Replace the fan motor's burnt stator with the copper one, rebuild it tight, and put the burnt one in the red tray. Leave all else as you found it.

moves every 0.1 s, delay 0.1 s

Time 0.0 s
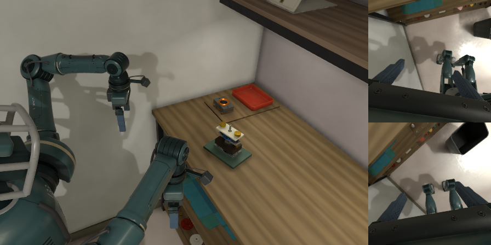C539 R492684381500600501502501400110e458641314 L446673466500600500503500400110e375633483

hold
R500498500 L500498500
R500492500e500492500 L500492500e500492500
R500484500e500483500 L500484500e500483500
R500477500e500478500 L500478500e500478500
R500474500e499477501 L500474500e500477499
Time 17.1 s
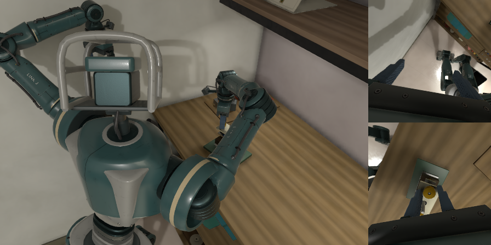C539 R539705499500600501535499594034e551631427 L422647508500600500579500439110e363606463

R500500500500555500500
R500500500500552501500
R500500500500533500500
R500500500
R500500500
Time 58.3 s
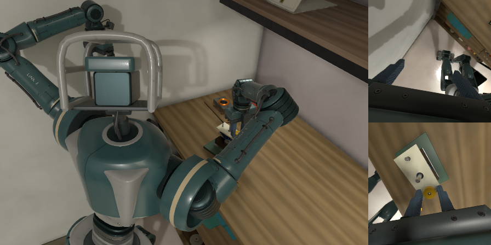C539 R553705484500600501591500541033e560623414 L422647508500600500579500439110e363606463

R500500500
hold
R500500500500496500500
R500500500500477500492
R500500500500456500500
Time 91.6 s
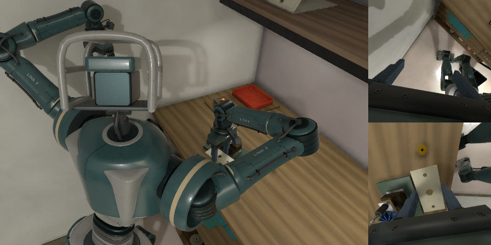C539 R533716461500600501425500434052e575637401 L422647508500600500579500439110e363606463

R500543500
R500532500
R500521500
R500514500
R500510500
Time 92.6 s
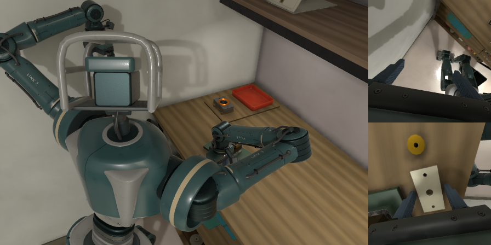C539 R533736461500600501425500434069e574649406 L422647508500600500579500439110e363606463

hold
hold
R501491500
R501481500
R500469500
R499461500
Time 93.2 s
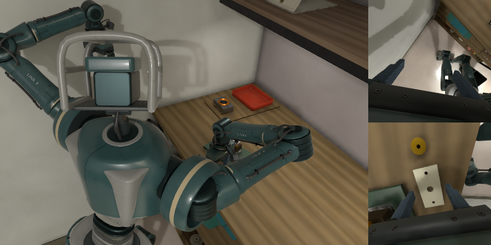C539 R533731461500600501425500434069e575647405 L422647508500600500579500439110e363606463

R499457500e500474491
R500457500
R500456500
R500457501
R501460506
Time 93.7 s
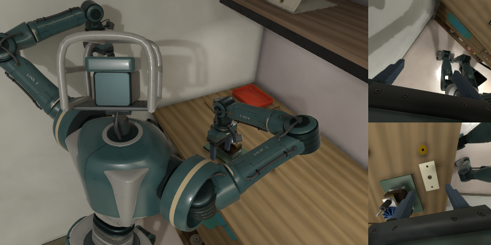C539 R533707461500600501425501434069e575635401 L422647508500600500579500439110e363606463

R503466514500500500463
R505477528
R506488540
R507496548
R509499551
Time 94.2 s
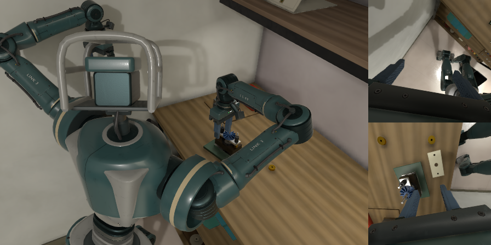C539 R535694474499600501425500434043e570630406 L422647508500600500579500439110e363606463

R509502550
R508503546
R506505534
R504506522
R502504510
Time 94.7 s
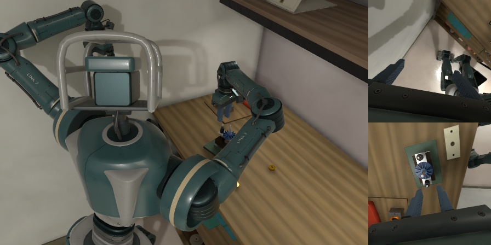C539 R539695497499600500425500434032e558636423 L422647508500600500579500439110e363606463

R501502503
hold
hold
R500509500
R500518500
R500527500e501510502
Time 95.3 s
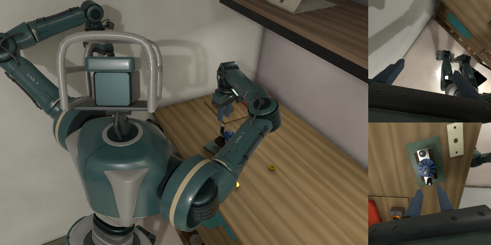C539 R539697499500600501425501434032e556638425 L422647508500600500579500439110e363606463

R501530500e500511504
R500527500
R500520500
R500511500
hold
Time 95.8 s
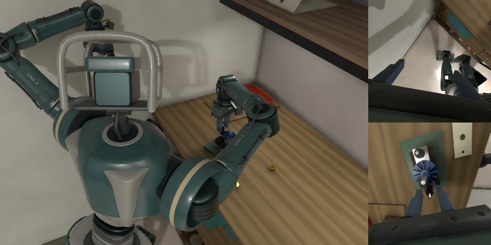C539 R539711499500600501425500434032e557644426 L422647508500600500579500439110e363606463

hold
R500500500500500500479
hold
hold
hold
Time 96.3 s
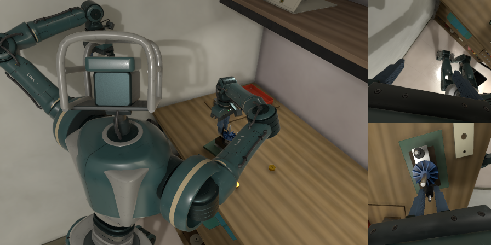C539 R539712499500600501425501434017e557644426 L422647508500600500579500439110e363606463

hold
hold
R500491500500500500495
R500481500500500500504
R500473500
R499470500
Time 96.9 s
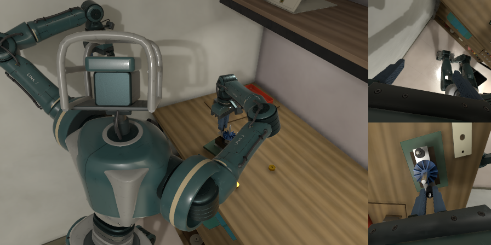C539 R539708499500600501425500434015e557642426 L422647508500600500579500439110e363606463

R497469498
R494472494
R486480487
R476490480
R468497473
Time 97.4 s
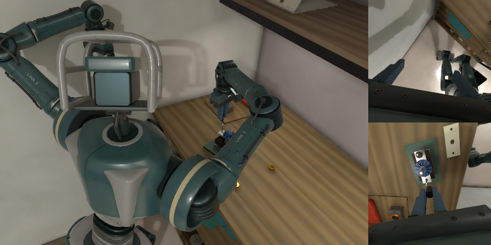C539 R536693496500600501425501434015e557634423 L422647508500600500579500439110e363606463

R464501469
R466509471
R472519476e501498498
R482533485
R490543492
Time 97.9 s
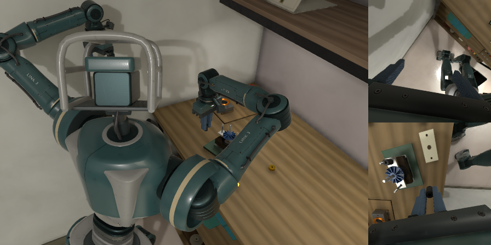C539 R519697481500600501425501434015e560630419 L422647508500600500579500439110e363606463

R496549497
R499551499
R500548500
R500542501
R501531501
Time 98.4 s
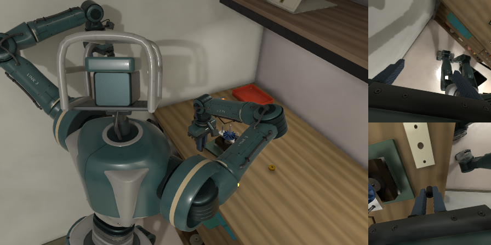C539 R516722479500600501425500434015e560642423 L422647508500600500579500439110e363606463

R500520500
R500513500
R500510500
R500506500
R500502500500500500517
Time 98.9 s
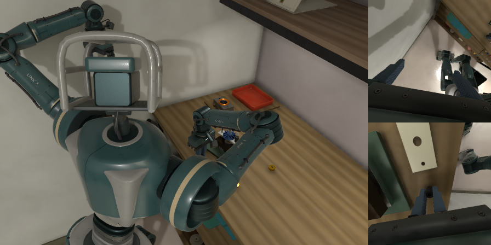C539 R517733479500600501425500434015e559649425 L422647508500600500579500439110e363606463

hold
hold
hold
hold
hold
R500491500
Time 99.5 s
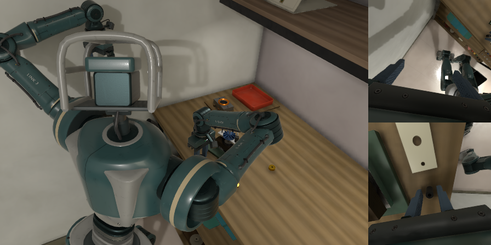C539 R517734479500600501425500434032e559649425 L422647508500600500579500439110e363606463

R500482500
R500471500e501480496
R500464500
R500459500
R500459499
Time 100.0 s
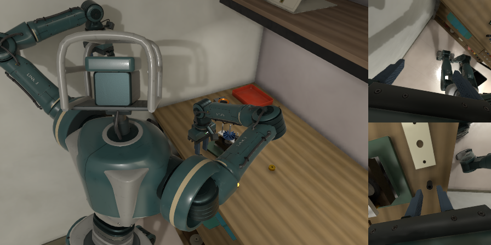C539 R516724479500600501425500434032e560642423 L422647508500600500579500439110e363606463

R500458500
R501459500
R507463501
R515468502
R527478503
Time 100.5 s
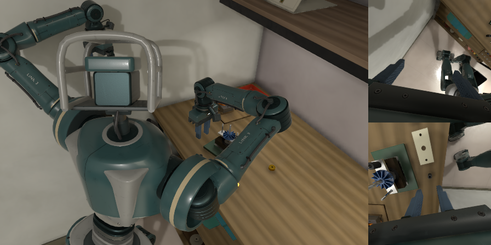C539 R518700479500600501425501434032e561632419 L422647508500600500579500439110e363606463

R538489505
R545496506
R548500506
R547502506
R542503505
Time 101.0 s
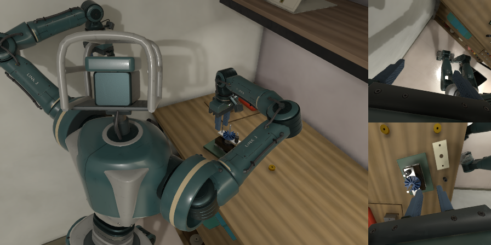C539 R538694482499600501425500434032e567632412 L422647508500600500579500439110e363606463

R531504504
R519505503
R509504502
hold
R500500500
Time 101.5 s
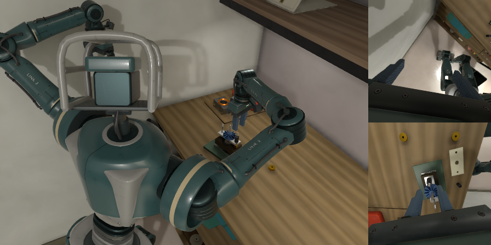C539 R553696484499600501425500434032e569635410 L422647508500600500579500439110e363606463

hold
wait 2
R500508500
R500518500e500504501
R500527500
R500530500
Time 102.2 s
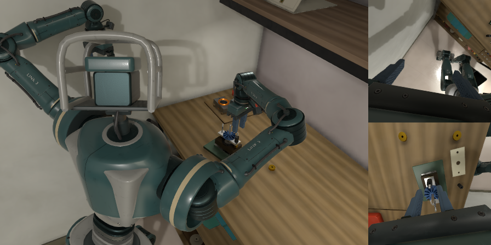C539 R553700484500600501425500434032e569636411 L422647508500600500579500439110e363606463

R500527500
R500520500
R500510500
hold
R500500500
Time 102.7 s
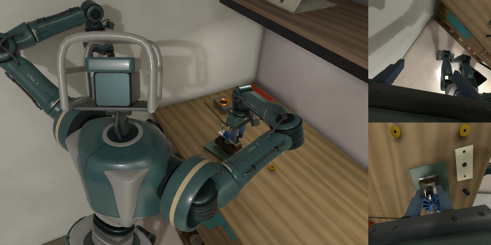C539 R553712484500600501425500434032e570642412 L422647508500600500579500439110e364606463

R500500500500500500480
hold
hold
hold
R500500500500500500494
